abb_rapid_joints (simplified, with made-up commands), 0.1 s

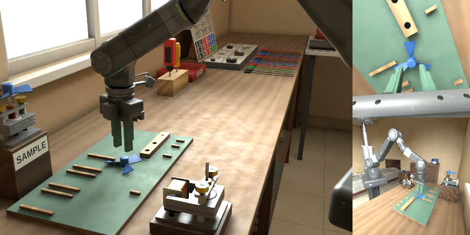R joints -27 60 63 0 57 119, 644 229 72, 0 0 -100, -100 3 0, 31. Torso joints 491. Base. Camera -18 809 466, 61 -72 -35, -76 -65 0
MoveAbsJ [-27.3,59.6,63.0,0.0,57.3,119.2], v10, fine, tool0;
g_MoveTo 30.8;
Set_torso [491.2];
Set_base [0.0,0.0,0.0];

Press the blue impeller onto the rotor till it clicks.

MoveAbsJ [-27.3,59.5,63.0,0.0,57.3,119.1], v10, fine, tool0;
Set_base [0.1,0.2,0.0];
